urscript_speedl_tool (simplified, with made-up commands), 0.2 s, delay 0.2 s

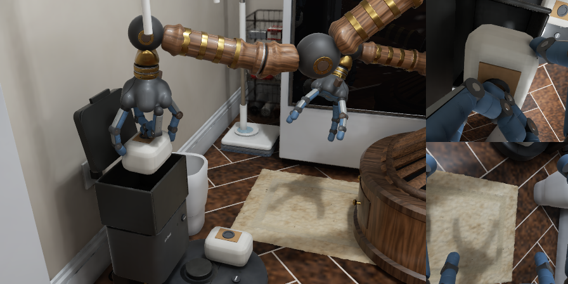R 312 633 1400, -44 81 -39, -59 7 80, 195, tips 0 -110 179, 109 0 179, 0 109 179, -109 0 179. L -190 508 1064, -10 99 4, 80 6 60, 120, tips 0 71 179, -26 0 110, 0 -69 180, 15 0 140. Camera 1013, -2 44 90, 100 4 0

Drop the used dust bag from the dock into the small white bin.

right: speedl(in_tool([0.000, 0.000, 0.000, 0.00, 0.00, 0.00]), a=5)
right: rq_move(0)
right: set_thumb([0.000, 0.000, 0.000])
right: set_index([0.000, 0.000, 0.000])
right: set_middle([0.000, 0.000, 0.000])
right: set_ring([0.000, 0.000, 0.000])
left: speedl(in_tool([0.000, 0.000, 0.000, 0.00, 0.00, 0.00]), a=5)
left: rq_move(117)
left: set_thumb([0.000, 0.000, 0.000])
left: set_index([0.000, 0.000, 0.000])
left: set_middle([0.000, 0.000, 0.000])
left: set_ring([0.000, 0.000, 0.000])
